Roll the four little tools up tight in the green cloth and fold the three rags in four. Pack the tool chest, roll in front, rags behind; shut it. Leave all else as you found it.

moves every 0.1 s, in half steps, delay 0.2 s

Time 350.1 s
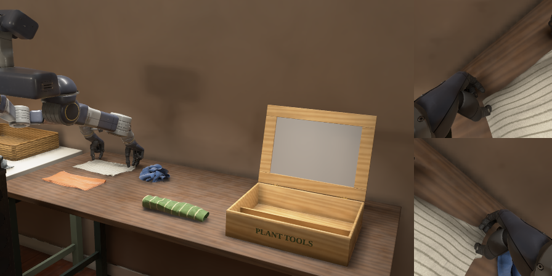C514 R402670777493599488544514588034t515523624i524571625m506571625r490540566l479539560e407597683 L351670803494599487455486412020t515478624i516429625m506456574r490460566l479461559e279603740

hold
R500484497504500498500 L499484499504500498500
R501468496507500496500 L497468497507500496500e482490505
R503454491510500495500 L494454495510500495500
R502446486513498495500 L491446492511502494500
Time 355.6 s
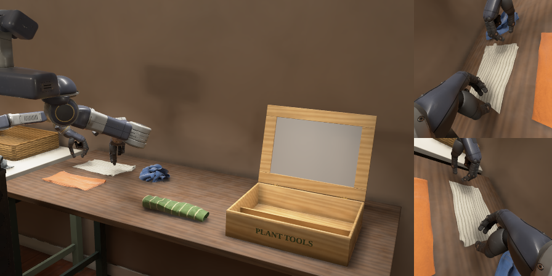C514 R385659750499600499470500595025t515527624i523567626m506567625r490540566l478539560e430601656 L334660777500600500405500468024t515473624i523433625m506433625r490460566l478461560e245612727

R496524496 L500520497e503502500
R497524497 L500518497
R499520499 L500514497
R500514497 L500510497
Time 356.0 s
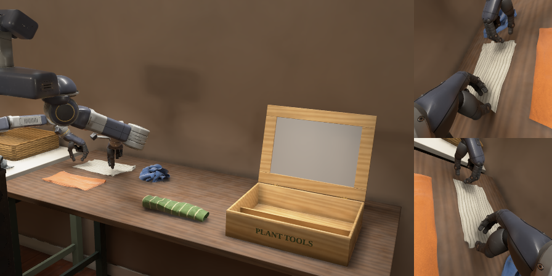C514 R383663750500600500469500595025t515527624i523567626m506567625r490540566l478539560e428603657 L334665776500600500405500469025t515473624i523433625m506433625r490460566l478461560e245613726

R500510497 L500508497
hold
hold
hold
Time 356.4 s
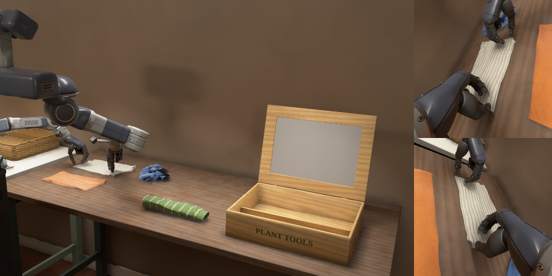C514 R383667750500600500469500595025t515527624i523567626m506567625r490540566l478539560e427605656 L334668776500600500405500469025t515473624i523433625m506433625r490460566l478461560e245614725

R499502499 L499500499501500499500
R499504499 L499502499
R500506497 L500506497503500497500
R500508497 L500510497503500494500
R500512497499500499500 L500510497503502494500
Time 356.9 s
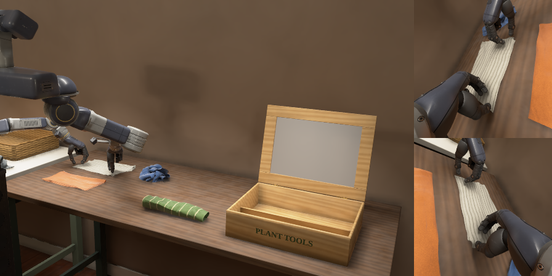C514 R383668750500600500469500595025t515527624i523567626m506567625r490540566l478539560e427605656 L334668776501600500405501469025t515473624i523433625m506433625r490460566l478461560e245615725

R500512497 L499510499503500494500
R500510497 L497510497503500494500
R499510499 L497510497501500496500
R499508499 L500506497501500496500
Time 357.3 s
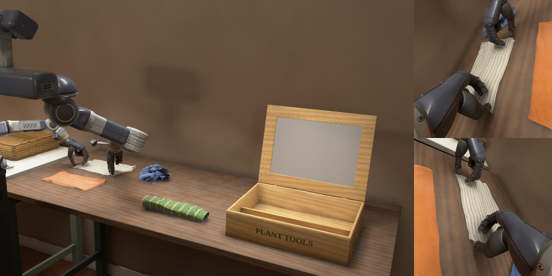C514 R383671750500600499468501595025t515527624i523567626m506567625r490540566l478539560e426606657 L334671776505600502405505469025t515473624i523433625m506433625r490460566l478461560e244617722

R501504499 L500504497
hold
R500500497497500500500
Ri500500499
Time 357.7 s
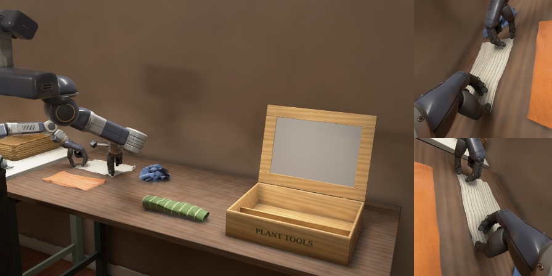C514 R383672750500600499468501595025t515527624i523567626m506567625r490540566l478539560e426607657 L334672776508600503405509469025t515473624i523433625m506433625r490460566l478461560e244619720

R500500497500500500500
hold
Lt500500501
R500500500t500503500i500498500m500496500 Lt500496500i500504500m500504500
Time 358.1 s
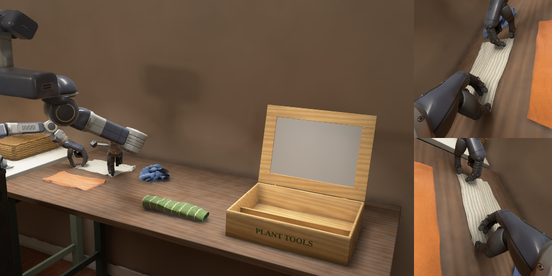C514 R383672750500600498468502595025t515527624i523567625m506567625r490540566l478539560e426607657 L334672776508600503405508469025t515473624i523433625m506433625r490460566l478461560e244619720

R499500501t500504500i500497500m500495500e499494507 L501502499t500495500
R499500501m500495500 L504502501t500495500i500505500m500504500
R497500503t500504500i500497500m500495500 L506502500499500501500t500496500i500505500m500505500
R499500504i500497500m500495500 L507502498t500496500i500505500
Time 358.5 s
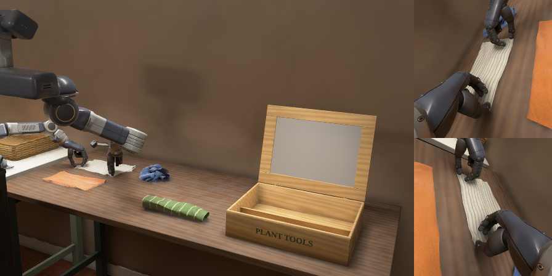C514 R383672750500600498468502595020t515530624i523565625m506563625r490540566l478539560e426607657 L334672776508600503405508469018t515470624i523437625m506437625r490460566l478461560e244619721

R499500504503500500500t500503500m500495500 L507502498t500496500i500505500m500505500
R499500504t500504500i500497500m500495500 L506502500499500501500t501496500i500505500m500505500
R497500503i500497500m500495500 L506500500t500496500i500505500m500505500
R497500503t500504500i500497500m500495500 L506500500500500503500t500496500i500505500m500505500
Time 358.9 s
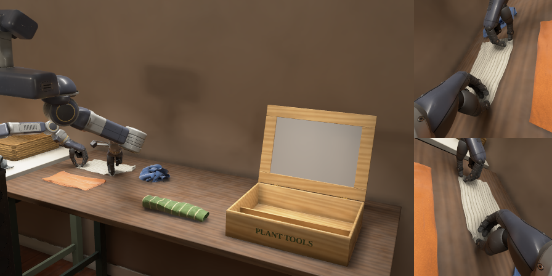C514 R382672751500600499468501595012t515533624i523562625m506557625r490540566l478539560e425606658 L335672777507600502405507469008t515465624i524442625m506442625r490460566l478461560e245618722

R499500504501500501500t500504500i500497500m500495500 L506500500t500496500i500505500m500505500
Rt500504500i500497500m500495500 L506500500t500495500i500506499m500505500
Rt500504500i500497501m500495500 Lt500495500i500506499m500505500
R499500499t500505500i500496501 Lt500494500m500505500
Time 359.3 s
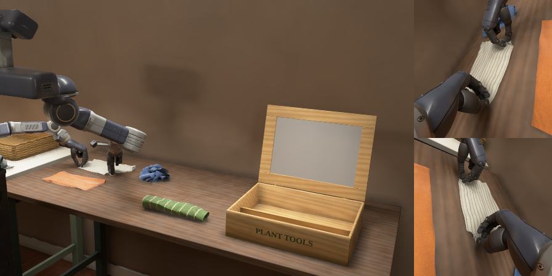C514 R382672753500600500468500595003t515537624i523558625m506551625r490540566l478539560e425606659 L336672777505600502405506469000t515461624i524448626m506448625r490460566l478461560e247618723

Rt500505500i500495500 Lt500494499
Rt500506499i500493499 Lt500494499i499501499m500501499
Rt500507500i500493499 Lt501492497i498504499m499504498r500500499l501500499
Rt500505499m500498499 Lt501487495i498506498m499506497r500500497l501500497
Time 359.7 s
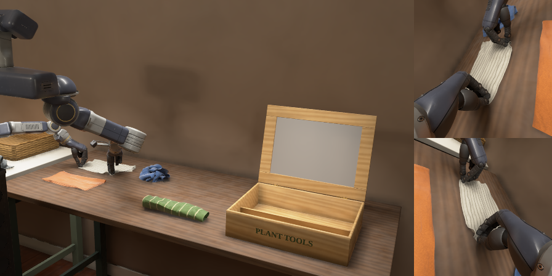C514 R382672753500600500468500595000t515540625i524554626m506548626r490540566l478539560e425607659 L337672777505600502405506469000t515459625i525451625m506452626r490460566l478461560e247618723

Rt500507498i499497499m500496499r500500499l501500499 Lt502484493i497508497m499508496
Rt501514496i498493498m499494497r500500497l501500498 Lr500500497l501500497
Rt501519493i497492497m498492495l501500497 Lr500500497l501500497
Rt501519493r500500497 Lr500500497
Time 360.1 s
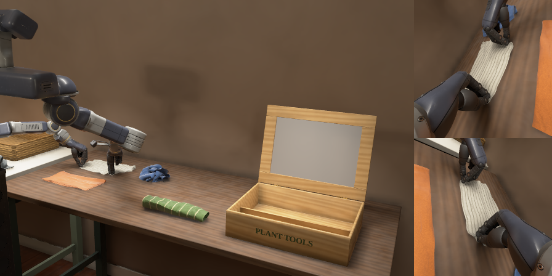C514 R382672753500600500468500595000t515541626i524549625m507548626r490540566l479539560e425607659 L337672777505600502405506469000t515456624i524451625m506453625r490460564l479461557e247618723

Rr500500497l501500497 Lr500500497l500500498
Rr500500497 L500498497499500501500t501486495r500500497l500500498
R500494497500502500500r500500497l500500498 L500492497l500499498
R501486499r500500497l500500498 L499484499500498500500r500499498l500499498
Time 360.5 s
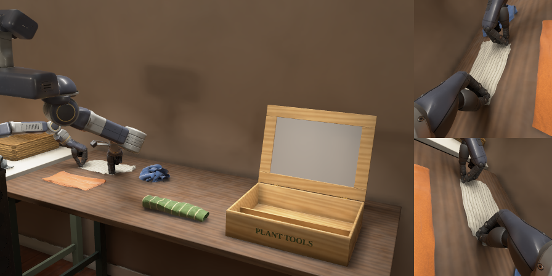C514 R382672753500600500468500595000t515545625i523549625m504546625r490540562l479539556e425607659 L337672777505600502405506469000t515456624i524450625m506454625r490460560l479461554e247618723

R501476499500504500500m501494497l500500498 L499478499501496501500
R503470497500506500500r500501497l500501498 L497472497500494503500r500499498l500499499
R503468497l500501498 L498468496499496504500r499499499l500499499e496480513
R503468497500504500500 L497466497499496504500t499500500i500500499m500496500r499498500l500499500e496478516
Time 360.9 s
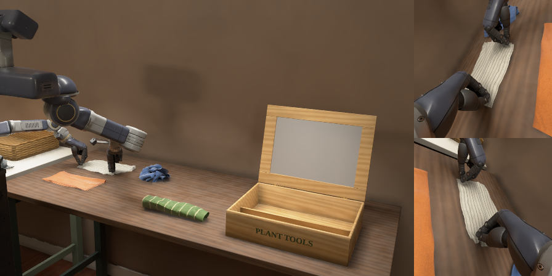C514 R382670753500600499470500595000t514546624i523549625m504546625r491540559l479539554e425606659 L336670777504600502405505468000t516456624i524450626m506454625r491459558l479460552e246617724

R503468497500506500500t500499500i500499500m501503501r499501499l500501499 L498468496499494501500r500500503l500501503e496482513
R501468499500506500500t500498500i500501500m501505501r499501503l500500502 L498470496499494501500t500497499i499502499m500498499r500501505l501501505e498486511
R501470499500504500500m501504500r500500505l500499505 L500470497500496503500t500490496i498506498m500504498r500501503l501501503
R500474497500504500500r500499506l500499506 L500474497500496503500t500496498i499504499m500502499r500499498l500499499
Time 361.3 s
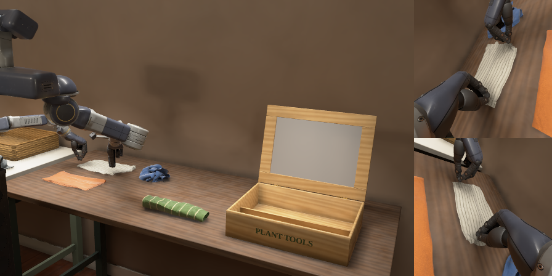C514 R383662753500600499474500597000t515544625i524550626m506547625r490541557l479541552e427603659 L336662777502600501407502463000t516456624i524448625m506450625r490459559l478460553e245613726

R503480497t500501499i500500499r500499505 L500482497t500498499m500501500r500499498l500499499
R501488499m500502501e503490503 L500488497499498501500i499503499r500499500l501500500
R500494497i500501500l501500501e501492501 L500492497r500501502l501501501
Rt499502499e500498500 Lm499500500l500501501
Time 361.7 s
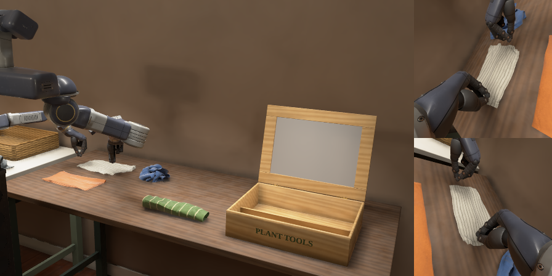C514 R383657752500600499477501597000t515543624i524549625m506548624r490540564l478540558e428601659 L336658777500600501408501461000t516456624i524449626m506451625r490458559l478459554e244611728

Ri501501500m500502501 Ll500500501
Rr500500499 Lr500500501l500500501
Rt499501499l500500499
Ri501502500m499503501 Li500502499
Rt499500499
Rt499501499
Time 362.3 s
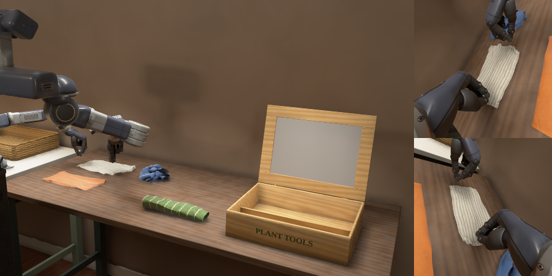C514 R383657752500600499477501597000t515543624i524549625m506548624r490540564l479540558e428600659 L336657776500600500408500461000t516456624i524448626m505451625r490459562l479460556e244610728

Rt500503498i500502500m500501500r500500499 Lr500500499
Rt500504499m500499500r500501498l500500499 Ll500500499
Rl500500498 Lt500501500i500498501m500501499
Rr500501498 Lt499515503i501484504m500507490
Lt500529504i499465503m499511471r500500502l501500501
Lt498540502i492455498m501506458r500500503l501501502
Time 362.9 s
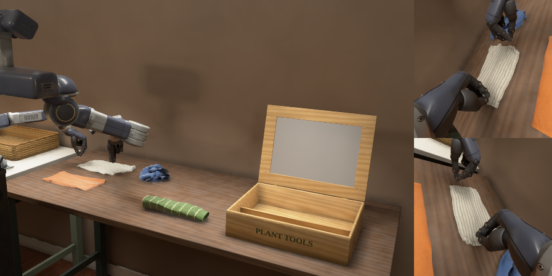C514 R383657752500600499477501597000t513542623i524548625m505551625r490541562l478540557e428600659 L336657776500600500408500461000t516456624i525448626m505451625r490459561l478460555e244610728

Rl501501499 Lt500540497i491464495m501499465r499499503l501501503
Lt500529495i493479495r500500502
Lt500517496i496491497r500500502l500500502
Lm500498496
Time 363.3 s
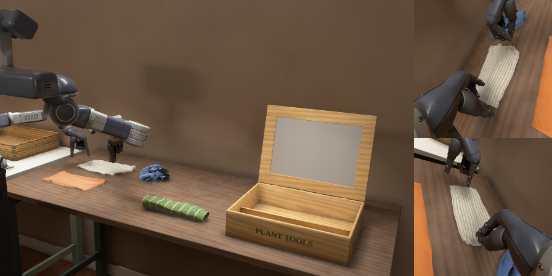C514 R383657752500600499477501597000t513542624i524548625m505551626r490541561l478540556e428600659 L336657776500600500408500461040t515489628i521408628m505461588r490459563l479461556e244610728

Rm500499499 Ll500500501
Rt501500500i502507502m500498499 Lr500501501l500500501
Rt500486502i503523504m500492490
Rt499470503i500540503m500487471r500500502l500500501
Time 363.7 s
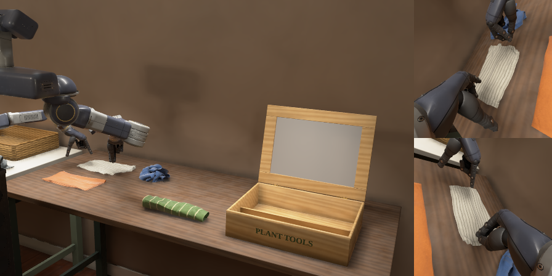C514 R383657752500600499477501597000t513542624i524548625m505551626r490541561l479540555e428600659 L336657776500600500408500461071t515512623i515394624m506457575r490459565l479461559e244610728

Rt497453500i496548499m501493457r500499503l500500502
Rt501460498i494535497m501501465r500498504l500500503
Ri495522495r500499503
Rt502487497i494511496r500500502l500500502
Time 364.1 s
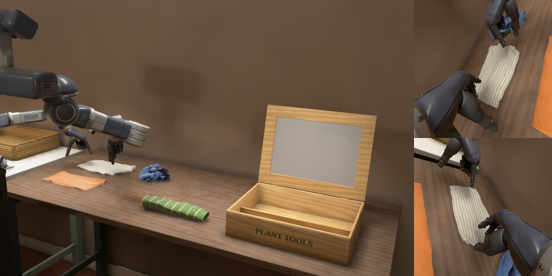C514 R383657752500600499477501597031t512514627i524582629m505538596r490541562l479540556e428600659 L336657776500600500408500461072t515513623i515394624m506456574r490460566l479461560e244610728

Rt501494498m500502496l500499501
Ri497503499
Ri499500500l500499501
R497498494t500510502i499486502m500500499 L498498496500502500500t500493502i500506502
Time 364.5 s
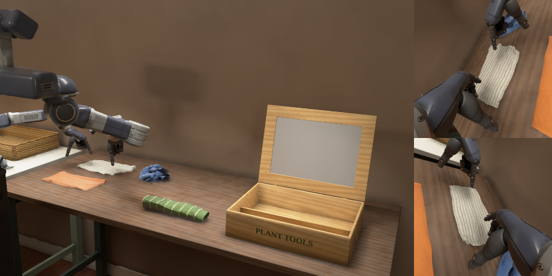C514 R383657752500600499477501597072t514487623i517606624m506543577r490540566l479540559e428600659 L336657776500600500408500461072t515513623i515394624m506456574r490460566l479461560e244610728

R491498486503496500500t500516502i499488502 L500498489500506500500t500488502i500512502
R487498476504488498500t501515502i500489501 L502498483500510500500i500512501
R480498465504482496500t500509501i500489500 L503498476500516500500t500489500i500511500
R475496457504480496500i500489500e512498481 L503496470500520500500t500491499i500510499
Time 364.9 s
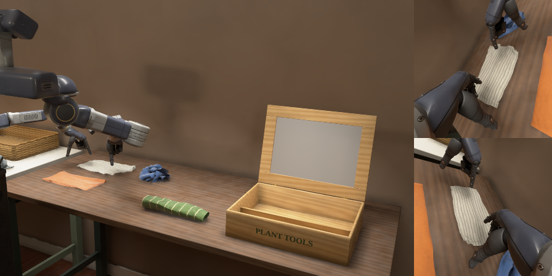C514 R382657751500600500476500597061t515494624i515595626m506544574r490540566l478539559e429601658 L336657776500600500407500463063t515506625i515400626m506456574r490460566l479461560e244610728

R472496451504478496500t500502498i500489500e512498478 L503496467500522500500t500491499i500512500
R470496450504476496500t500507499i500489500e512498478 L502496466500524500500t500489500i500512500
R469498449504476496500t500509500i500495500e511498480 L503496465500524500500t500488500i500510500
R469498449504476496500t500510500i500495500 L503496465500524500500t500490500i500505500
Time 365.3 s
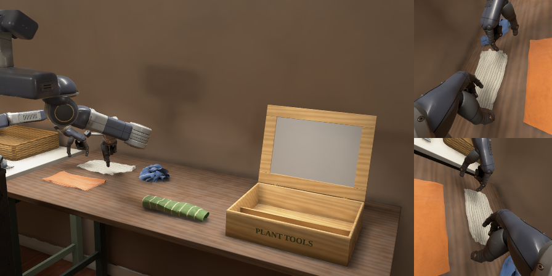C514 R378657745502600503464498593046t515504625i515584626m506544574r490540566l478539559e431601653 L336657771500600500404500474045t515495624i515414625m506456574r490460566l479461560e244610727

R469496449504476496500t500510500i500497500 L503494467500524500500t500501500
R469496449504476496500t500501499i500494499 L503494467500524500500t500498499i500507499m500500499r500500499l500500499
R470496450504474496500t500499500i500498500 L505496466500524500500t500498500i500502500m501500500r499500500l501500500
R469498449504474496500t500501500i500498500 L503496465500522500500t500495500i500504500
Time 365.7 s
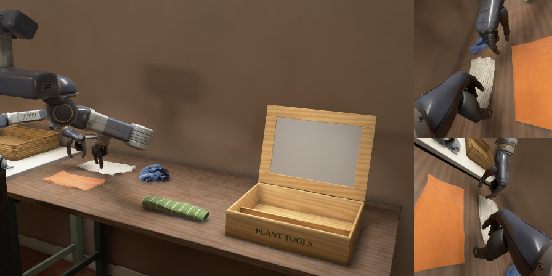C514 R370656733505600508445497584030t515515625i515576626m506544574r490540566l478539559e433601648 L337656763500600500400500494027t515483624i515424625m506456574r490460566l479461560e243611727

R470498450504476496500t500508499i500494499m500500499r500500499l501500499e507490490 L502496466500522500500t500499500i500498500m500500501r500500501
R467498453504476496500t500504500i500501500m501500500r500500501l501500500e505488494 L503496467500524500500t500499500
R463500457504476496500t500502500i500502500m500500501e501492501 L507498466499524499500
R459504465504476496500m500500501r500500501l500500501 L512502464497524500500
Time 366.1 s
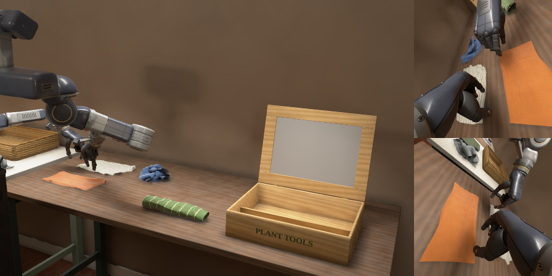C514 R364656722507599512430496572026t515518624i515572625m506544574r490540566l479539559e435600644 L337655756500600501401500511023t515480624i515428625m507456574r490460566l479461560e243611727

R454510470501480496500 L517508464499522501500
R448514479501484496500 L524512462500520500500e519500512
R443518488501484496500 L531518461500518500500
R443518493501486496500 L533520462500516500500
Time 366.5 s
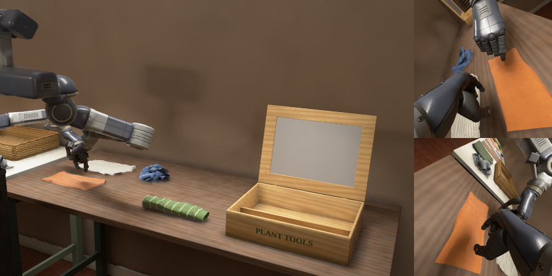C514 R355657715508598516419497559025t515519624i515574625m506544575r490540566l479539560e434600646 L340656749500600500404500529024t515480624i516426625m506456575r490460566l479461560e246611728

R446518496503488497500 L533520465500514500500
R456516497501490499500 L530516471500512500500
R467512497501492499500 L523512478501508499500
R477506498501494499500 L514508485501506499500
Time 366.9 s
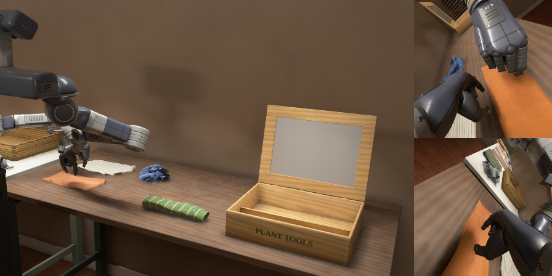C514 R343661714509598518413499550025t515520624i515574625m506544575r490540566l479539560e429604654 L347660741500600500409500541024t515480624i516426625m506456575r490460566l479461560e252612730

hold
hold
L500498497
hold
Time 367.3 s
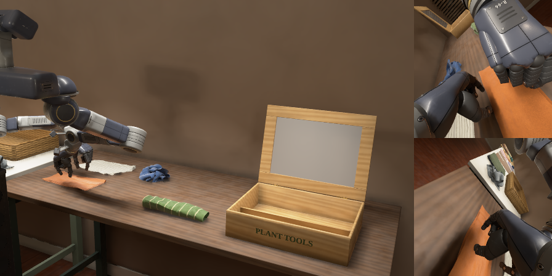C514 R338662714510598519411500546025t515520624i515574625m506544575r490540566l479539560e426606658 L350662738500600500411500545024t515480624i516426625m506456575r490460566l479461560e255613730

R500502497 L500500497
R499504499 L500504497
R500508500 L499508499
R500514500 L499514499
R500518500 L500518497499500499500
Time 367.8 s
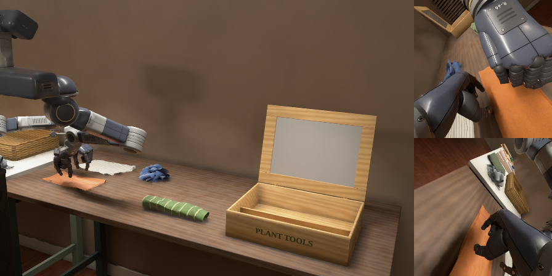C514 R338663714510598519411500546025t515520624i515574625m506544575r490540566l479539560e426606658 L350663738500600500411500545024t515480624i516426625m506456575r490460566l479461560e255613730

R499518501 L500518497
R499520501501500501500 L500518497e500504497
R499522499 L500520497e500504497
R500520500 L500520497500500497500e501508493
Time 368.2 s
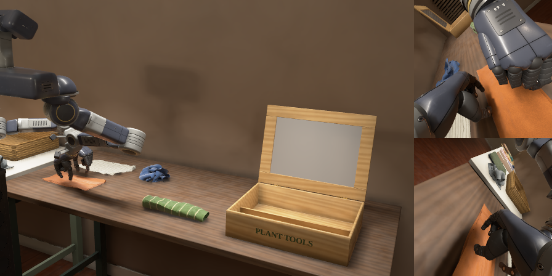C514 R338667714509598519411500546025t515520624i515574625m506544575r490540566l479539560e425608657 L350666737501600499411501545024t515480624i516426625m506456575r490460566l479461560e255615729

R500516500 L498518496
R499514499 L499514499
R499512499 L500510497
R500506500 L500506497
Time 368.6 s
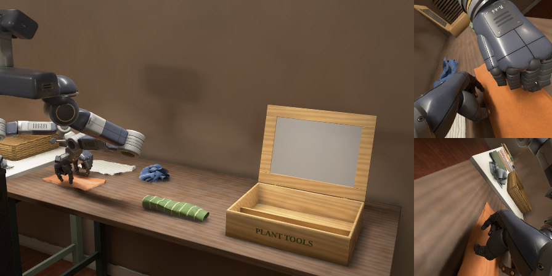C514 R338671715509598520411499546025t515520624i515574625m506544575r490540566l479539560e424610656 L350671737502600499411502545024t515480624i516426625m506456575r490460566l479461560e255617728

hold
hold
Rt500505500i499496500 Lt500495500i499503500
hold
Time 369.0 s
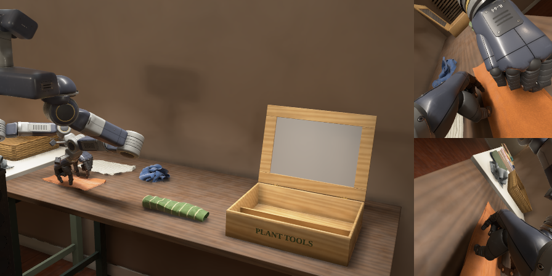C514 R337672715509598520411499546025t515519624i515574625m506544575r490540566l479539560e424610656 L350672737502600499411502545024t515480624i516426625m506456575r490460566l479461560e255617727

Ri500496500 Li500503500
Rt501505500i500495500 Lt500496500i500504500
Ri500495500 Lt500496500
Rt501505500i500495500 Li500503500
Rt501505500i500494500 Lt500496500i500504500
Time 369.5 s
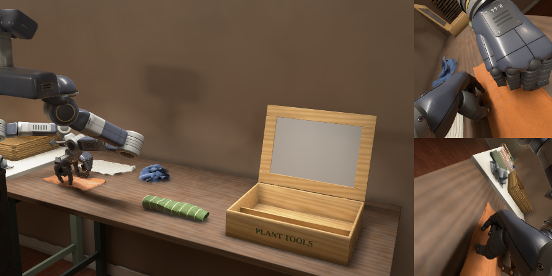C514 R337672715509598520411499546020t514522624i515571625m506543574r490540566l479539560e424610657 L350672737502600499411502545019t515477624i515429625m506456574r490460566l479461560e255617727

Rt501505500 Lt501496500
Rt502505500i501494500 Lt501496500i500504500
Rt502506500i501493500 Lt500496500i500504500
Rt501506500i501493500 Lt500496500i500504500
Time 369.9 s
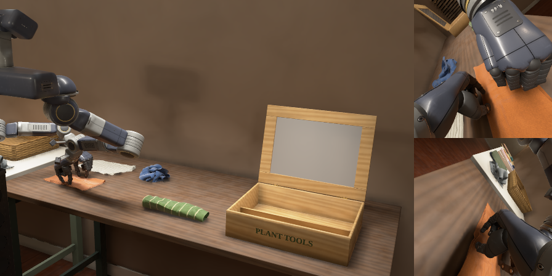C514 R337672715509598520411499546014t514526625i515565626m506543574r490540566l479539560e424610656 L350672737502600499411502545013t515473624i515433625m506456574r490460566l479461560e255617727

Rt501506499i501492499 Lt500496500i500504500
Rt501506499i501492499 Lt500495500i500504500
Rt501506500i501492500 Lt500495500i500504500
Lt500495500i500505500
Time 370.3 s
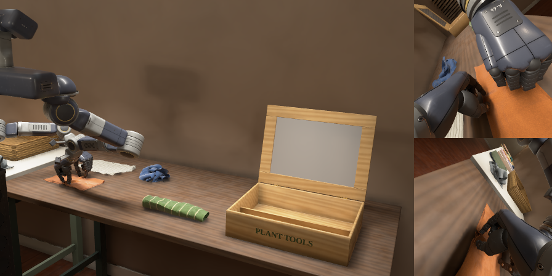C514 R337672715509598520411498546007t514530625i515560626m506544574r490540566l479539560e424610656 L350672737502600499411502545008t515470624i515437625m506456574r490460566l479461560e255617727

Rt501505500i501493499 Lt500494500i500505500
Rt501507499i501493498 Lt501494500i501505500
Rt501508499i501493498 Lt501493500i501506500
Rt501506499i500496499 Lt501492499i501506499
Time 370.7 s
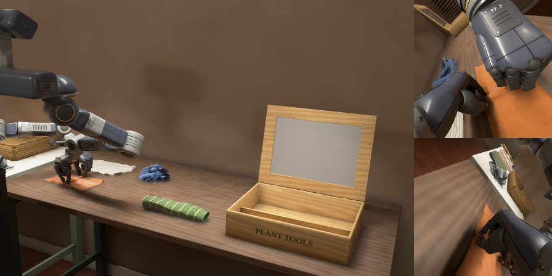C514 R337672715509598520411498546000t514534625i516554626m506544574r490540566l479539560e424610656 L350672737502600499411502545001t515466625i516442626m506456574r490460566l479461560e255617727

Rt502508498i501493498m500500499r500500499l500500499 Lt500496499i501508499
R500506497t503515495i503485495m500500497r500500497l500500497 Lt501493498i501506498
Rt504520492i504480491 Lt501486495i502512496m500500498r500500498l500500499
Rm500500497r500500497l501500497 Lt502479493i503518494m500500497r500500497l500500497
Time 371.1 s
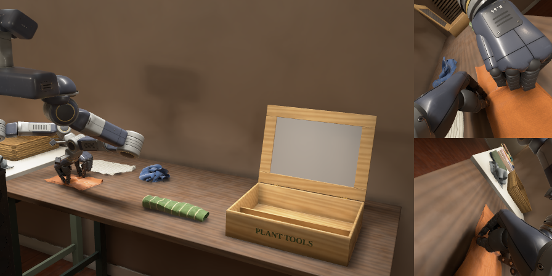C514 R338672715509598520411499546000t513536625i516553626m506544574r490540566l479539560e424610656 L350672737502600499411502545000t515464626i516445626m506456575r490460566l479461560e255617727

Rm500500497r500500497l501501498 Lt502478492i503518493m500500497
Rm500500497r500500497l501501498 Li503518492m500500497r500500497l501500497
Rm500500497r500500497l500500498 Lt502476492i502519492m500500497r500500497l501499497
Rm500500497r500500497l500500498 Lt503475492i504519492m500500497r500500497
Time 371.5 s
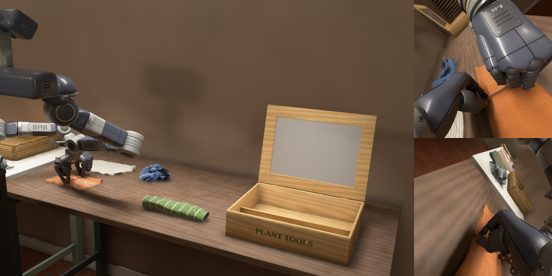C514 R337672715509598520411498546000t513537624i517551626m506544570r490540562l479539556e424611656 L350672737502600499411502545000t515462625i518449626m506456572r490460564l479461557e255617727

Rm500500497l500500498 Lm500500497r500500497l500500498
Rm500500497r500501497l500501498 Li503521491m500500497r500500497l500500498
Rm500500497l500501498 Lm500500497l500500498
Lm500500497r500499498l500499498
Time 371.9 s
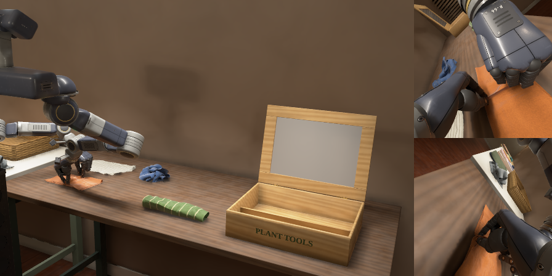C514 R337672715509598520411498546000t513537624i517551625m506544567r491540559l479540553e424611656 L350672737502600499411502545000t514461626i516447626m506456568r490460560l479460554e255617727

Rm500501498r499501499l500501499 Lm500500497
Lm500499498l500499499
Rr499501499 Lr499499499l500499499
Rr500502499 Lm500499499
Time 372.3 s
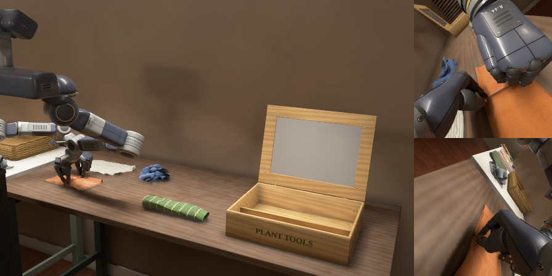C514 R337672715509598520411498546000t513537624i517551625m506544563r490541557l478541551e424611656 L350672737502600499411502545000t514460626i517447626m506456564r490460558l479460552e255617727

Lr500499499
Lr500498499
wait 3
R501500499 L500498497
R501494499 L500492497
R500488497 L499486499
R500482497 L499480499
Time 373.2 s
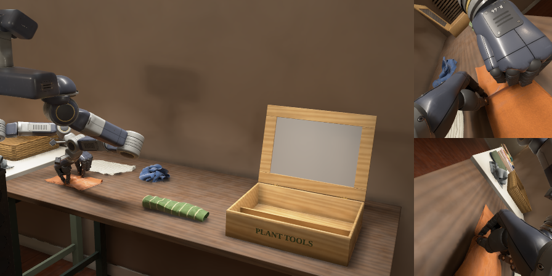C514 R337672715509598520411498546000t513537624i517551625m506545563r490543556l478542551e424610656 L350672737502600499411502545000t514460626i517447626m506455563r490457556l478459551e255617727

R500476497e506482508 L500476497
R500474497 L500474497
R499474499 L500476497
R499476499 L500476497
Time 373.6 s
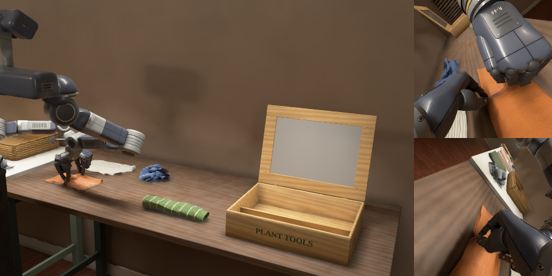C514 R338669715509598520411499546000t513538624i517551625m506545563r490543556l478542551e424608657 L350668737502600499411502545000t514460626i517448626m506455563r490457556l478459551e254616728

R500478497 L500478500
R500482497 L500480500
R501486499 L500484497
R499490499 L500490497
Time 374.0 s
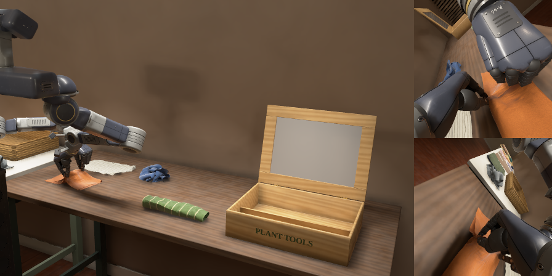C514 R338663715509598520411499546000t513538624i517551625m506545563r490543556l478542551e425606658 L350663737502600499411502545000t514460626i517448626m506455563r490457556l478459551e254614729

R499494499
hold
hold
hold
